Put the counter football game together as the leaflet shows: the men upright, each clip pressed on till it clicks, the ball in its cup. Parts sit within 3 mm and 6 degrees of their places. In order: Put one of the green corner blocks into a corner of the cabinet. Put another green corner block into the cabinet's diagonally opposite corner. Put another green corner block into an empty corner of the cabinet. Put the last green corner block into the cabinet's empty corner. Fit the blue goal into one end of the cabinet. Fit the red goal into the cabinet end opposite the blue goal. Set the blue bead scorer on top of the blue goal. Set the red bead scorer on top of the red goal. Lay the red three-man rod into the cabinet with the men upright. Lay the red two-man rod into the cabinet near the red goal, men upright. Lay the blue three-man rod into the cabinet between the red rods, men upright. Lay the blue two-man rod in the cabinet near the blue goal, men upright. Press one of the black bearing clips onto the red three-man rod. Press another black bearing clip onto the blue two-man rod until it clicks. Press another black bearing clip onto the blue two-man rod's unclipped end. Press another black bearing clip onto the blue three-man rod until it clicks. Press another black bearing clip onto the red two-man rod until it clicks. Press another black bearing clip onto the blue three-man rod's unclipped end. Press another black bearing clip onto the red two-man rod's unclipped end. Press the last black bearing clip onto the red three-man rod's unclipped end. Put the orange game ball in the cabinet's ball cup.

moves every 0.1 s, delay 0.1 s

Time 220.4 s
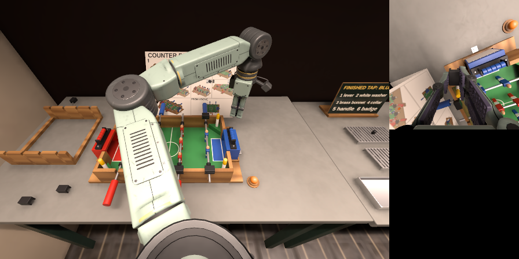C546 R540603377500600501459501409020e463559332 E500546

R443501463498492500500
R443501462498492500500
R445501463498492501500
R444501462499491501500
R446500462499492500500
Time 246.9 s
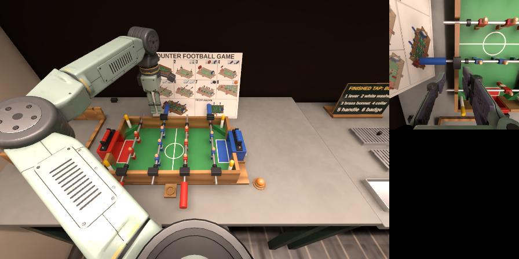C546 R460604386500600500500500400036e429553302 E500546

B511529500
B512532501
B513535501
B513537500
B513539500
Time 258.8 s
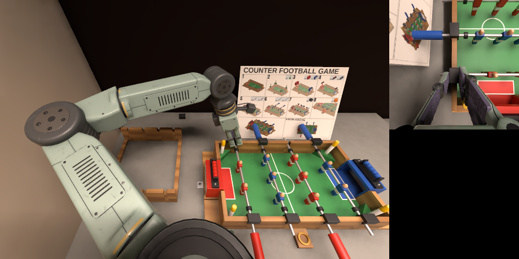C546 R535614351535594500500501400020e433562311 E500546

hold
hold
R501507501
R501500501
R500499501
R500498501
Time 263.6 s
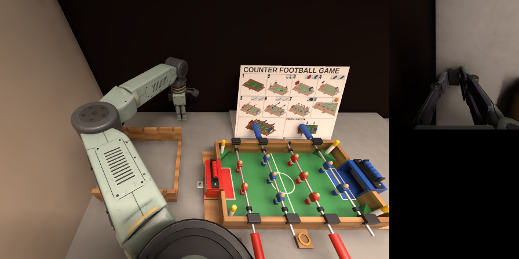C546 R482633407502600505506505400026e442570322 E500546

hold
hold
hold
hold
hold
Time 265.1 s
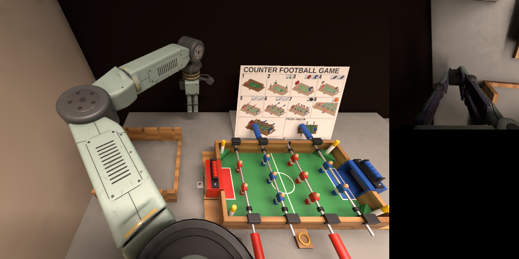C546 R496613397502600505506505400020e443558320 E500546

R555496465498501499500
R554496467498501499500
R554495468
R557495468499502500500
R556496470499502500500
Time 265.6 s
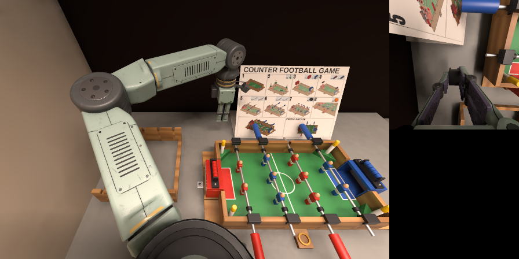C546 R528610377502600503504503400020e451553323 E500546

R556496471
R557495472499501499500
R558495473
R559495474499501499500
R559496476
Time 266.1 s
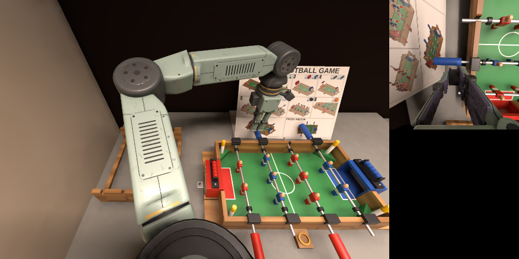C546 R559607361502600502502502400020e470549331 E500546

R557498478499501500500
R552502480
R538508485500501499500
R522512491
R509509497
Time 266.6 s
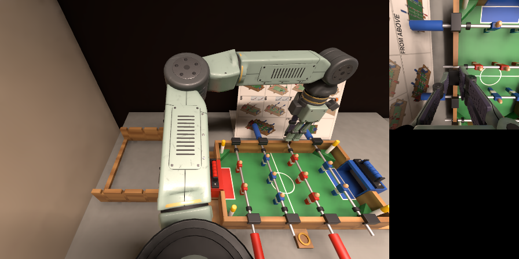C546 R585608351502600500500500400020e494549336 E500546

hold
hold
hold
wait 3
R499507499
R499513498
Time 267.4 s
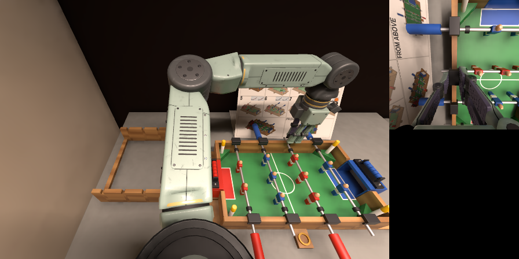C546 R587610351503600500500500400020e496550337 E500546

R499509501
R499502504
R500501504
hold
R500502501500500500500
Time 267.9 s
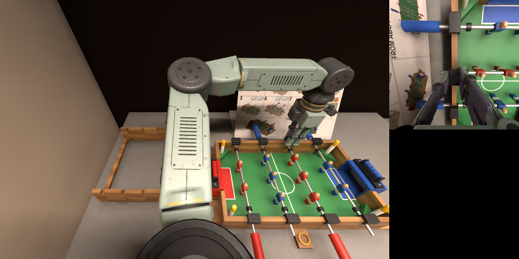C546 R586613351503600500500500400020e495552337 E500546

R500505500
R500505499
hold
hold
hold
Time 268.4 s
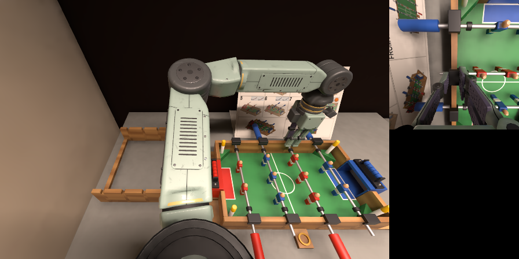C546 R586615350503600500500500400020e495552337 E500546

R500504500
R500508500
R500512500
R500515500
R500516500
hold
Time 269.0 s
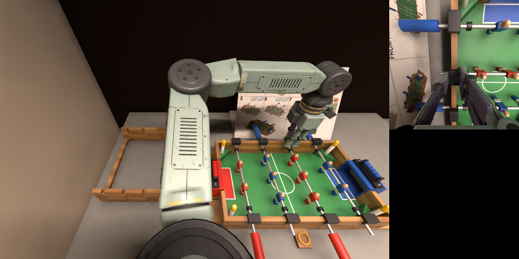C546 R587615351503600501500501400020e496553338 E500546

hold
R499507500
R500500500
R500498500
hold
hold
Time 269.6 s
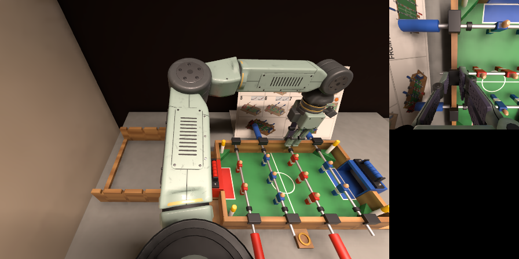C546 R586614351502600500500500400020e495552337 E500546

hold
R500495500
R500490500
R500491500
R500497500
hold
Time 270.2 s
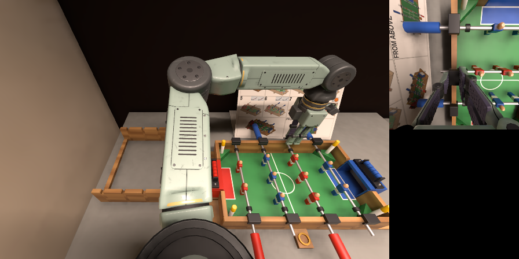C546 R586612351502600500500500400020e495551337 E500546

hold
R500504499
R500507498
R500505501
R500502504
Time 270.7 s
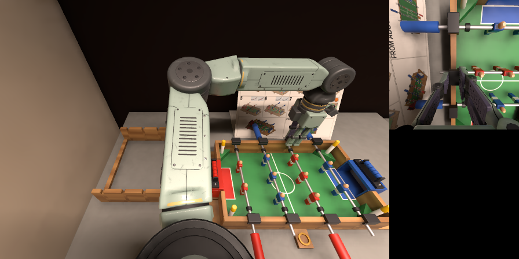C546 R586613350503600500500500400020e495551337 E500546

R500501504
hold
R500502501
R500505500
R500505499
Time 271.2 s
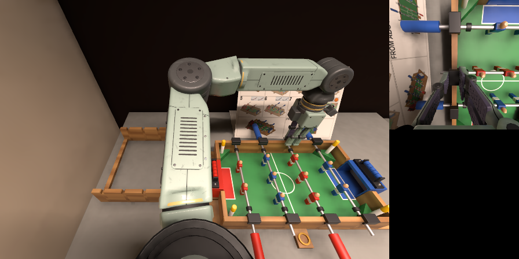C546 R586614351503600499500499400020e496552337 E500546

hold
hold
R500504500
R500509500
R500512500
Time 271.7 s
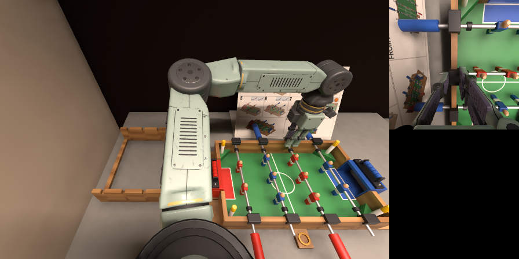C546 R586615351503600500500500400020e495552338 E500546

R499516500
R499517500
hold
R500516500
hold
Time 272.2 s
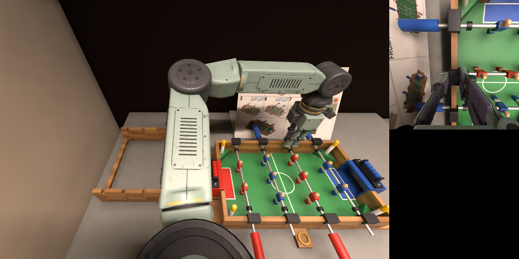C546 R587615351503600501500501400020e496553338 E500546

R500514500
R500507500
R500500500
R500499500
hold
R500498500
hold
R500498500499500500516
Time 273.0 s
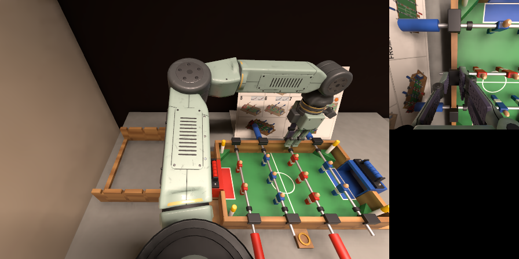C546 R586615351503600501500501400020e495552337 E500546

hold
R500499500
hold
hold
hold
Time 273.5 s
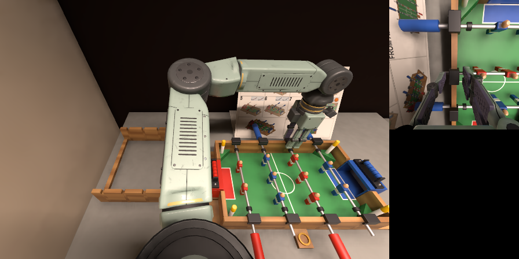C546 R586615351503600500500500400036e495552337 E500546

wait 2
R500488499
R502476496500501500500
R508472484500504500500
R515476470500506500503e514493498
R522485457500509501500e521497499
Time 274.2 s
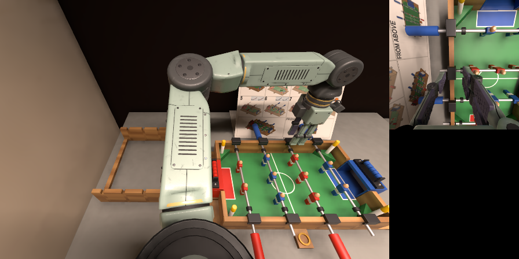C546 R588607348503600500498500400036e497549336 E500546

R527494449500511501504
R532499446500511501500
R535500447500512500500
R538500450500512500500
R540500453500512500504
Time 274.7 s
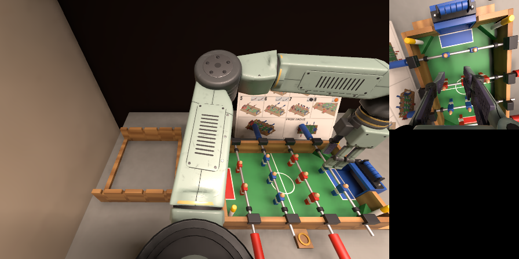C546 R603603321501600500478500402040e513547334 E500546

R545500454500512500500
R547500459500512500500
R549500463500512500500
R552501465500512500503
R552506469500511500500
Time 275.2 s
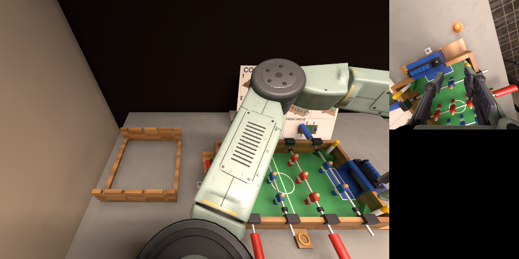C546 R625603300500600500459500409044e541548324 E500546

R549514474500510499500
R538528481500508499500
R526539488500505499500
R514538495501503499500
R505528499
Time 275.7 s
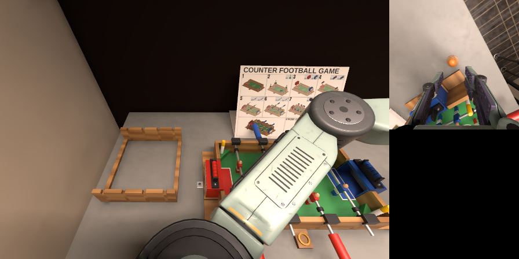C546 R650614284499600499442499418047e564557310 E500546

R500515500
hold
R500501501
hold
R500502501
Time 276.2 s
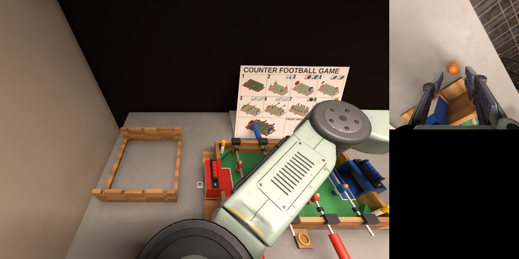C546 R651621284500600500441500419047e565561310 E500546

R500511501
R501522501499500500495
R501526501
R500523501500500500500
R499514500
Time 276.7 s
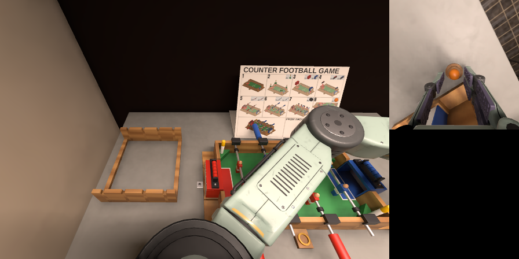C546 R652630285500600500441500419042e565564311 E500546

R500505500
hold
R500500500500500500460
R500500500500500500460
R500500500500500500460
R500500500500500500463
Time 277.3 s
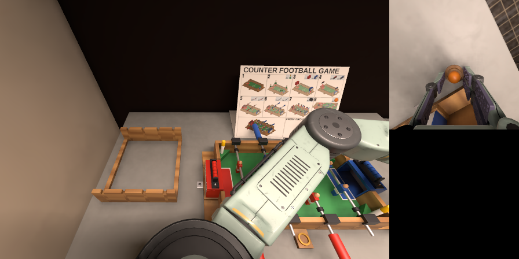C546 R652633285500600500441500419040e565566311 E500546

hold
hold
hold
hold
hold
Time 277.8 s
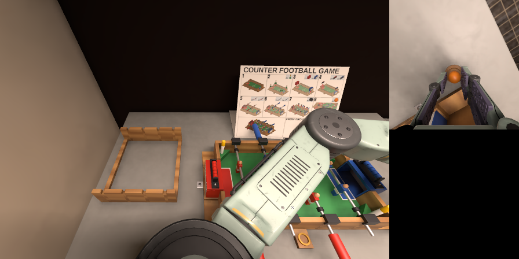C546 R652633285500600500441500419030e565566311 E500546

hold
R500500500500500500518
hold
hold
hold
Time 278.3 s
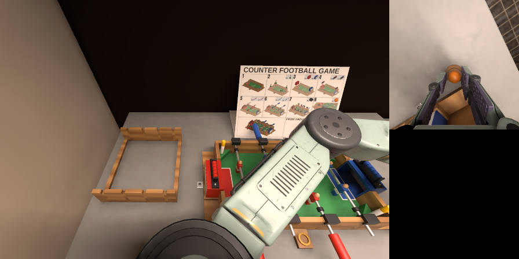C546 R652632285500600500441500419034e565566311 E500546

hold
hold
R500494500
R500483500
R500475500
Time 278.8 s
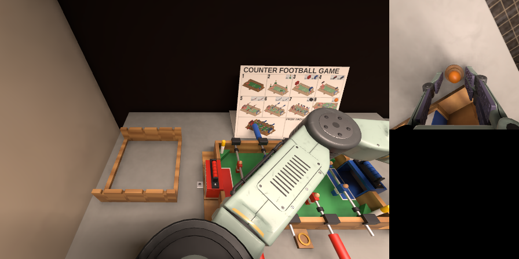C546 R651632285500600500441500419048e565566311 E500546

R500474500
R500482500
R500491500
hold
R500500500
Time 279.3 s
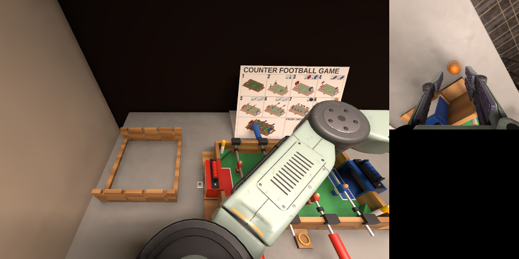C546 R651621285500600500441500419048e565561310 E500546

hold
R500506500
R500517500
R500525500500500500494
R500526500
R500519499
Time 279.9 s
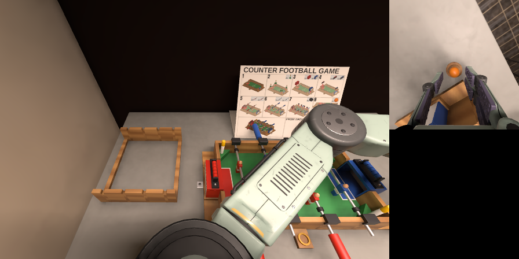C546 R651628285500600500441500419048e565564311 E500546

R500509499
hold
hold
R500500500500500500460
R500500500500500500460
R500500500500500500460
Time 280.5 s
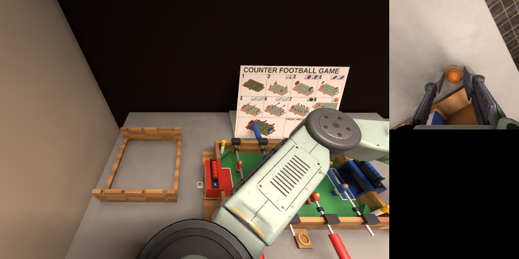C546 R651633284500600500441500419042e565566311 E500546

hold
hold
hold
hold
hold
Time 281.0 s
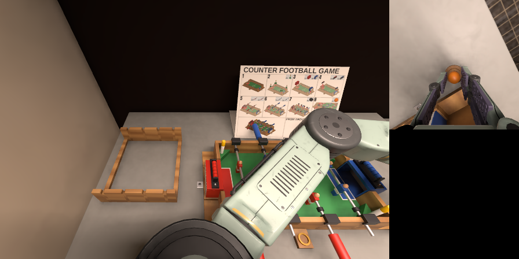C546 R651633284500600500441500419030e565566311 E500546

hold
hold
R500500500500500500510
R500500500500500500506
hold
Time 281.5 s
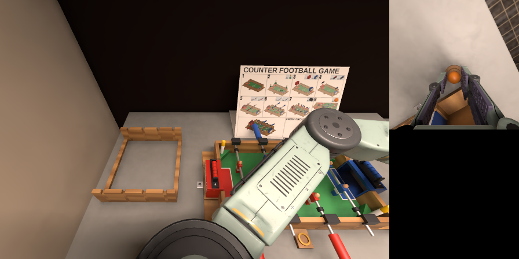C546 R651633284500600500441500419030e565566311 E500546

hold
R500499500
R500497500
R500497500500500500464
hold
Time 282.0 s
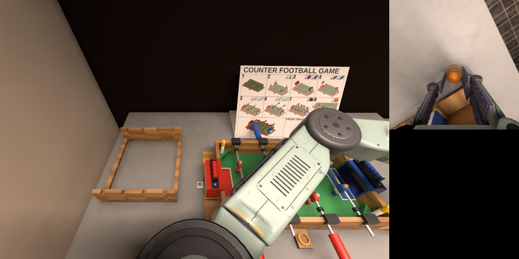C546 R651632284500600500441500419036e565566311 E500546

hold
hold
hold
hold
hold
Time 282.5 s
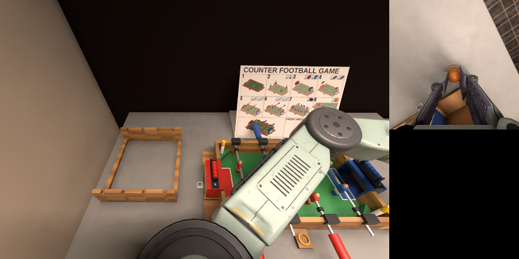C546 R651632284500600500441500419024e565566311 E500546

hold
hold
hold
R497488499500501500500
R491476496500503500500
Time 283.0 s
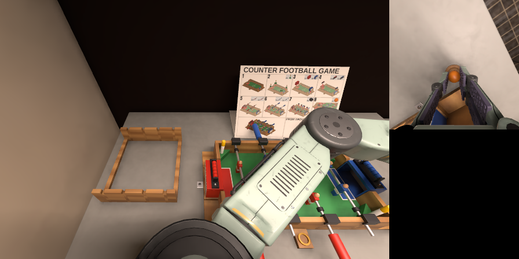C546 R651632284500600500441500419023e565566311 E500546

R477471489500508500500
R462472482500514500500
R450478478500518501500
R443484477500520501500
R441488480499521501500
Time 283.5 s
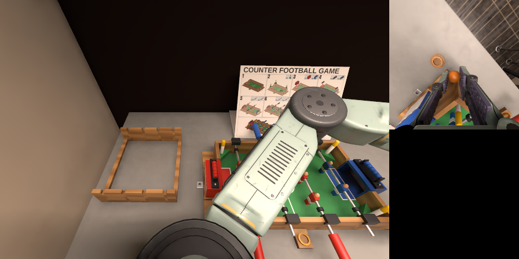C546 R636618277501600501427501432023e555557318 E500546

R440488486499522502500
R438488492499522502500
R437487498500522501500
R438488505500521501500
R438489510500521502500
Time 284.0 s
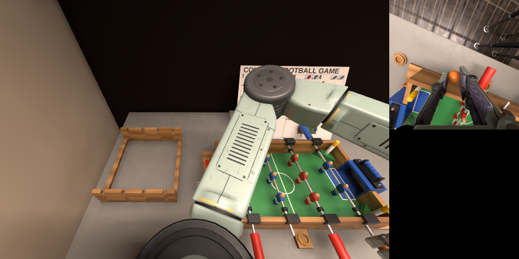C546 R604612271501600500406501465023e534551329 E500546

R442493513499520502500
R448500514499518501500
R463513510500513501500
R481525505500507501500
R493529502
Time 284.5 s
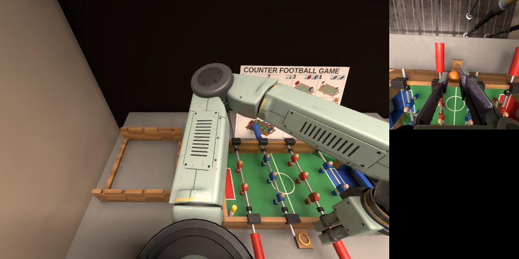C546 R576611276501600500400501498023e509556338 E500546

R498526501
R500514500500500500500
hold
hold
hold
